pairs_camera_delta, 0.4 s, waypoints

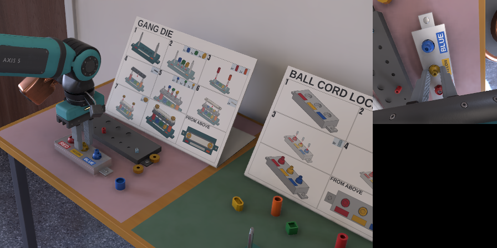R -253 44 1381, -3 84 54, -67 38 -63, 20. Camera 837, 3 -84 -54

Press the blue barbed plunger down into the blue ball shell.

position x=+6 y=-3 z=-7
